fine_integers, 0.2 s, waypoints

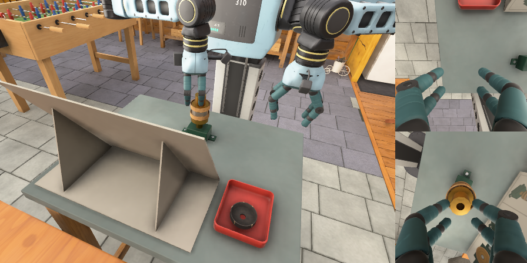R 413 26 144, -1 -1 -100, 88 48 -1, 36, tips 19 -26 131, 19 26 132, -19 26 131, -19 -26 131. L 385 283 153, 0 0 -100, 10 -100 0, 56, tips 19 36 131, 19 -37 131, -19 -36 131, -19 37 131. Base. Camera 900 278 458, -70 -34 -63, -46 89 3
41337,2625,14393,-15992,-26971,154,3621,1868,-2630,13125,1857,2611,13157,-1857,2591,13094,-1857,-2607,13126,38461,28321,15256,31373,1536,67,5646,1871,3609,13143,1857,-3658,13089,-1857,-3633,13100,-1857,3675,13101,0,0,0

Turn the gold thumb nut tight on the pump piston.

42197,3410,14337,-6870,-30573,18,2590,1868,-2215,13124,1857,2086,13157,-1857,2147,13094,-1857,-2161,13125,38458,28329,15271,31383,1535,74,5673,1875,3606,13146,1857,-3748,13089,-1857,-3722,13100,-1857,3736,13102,3,2,0
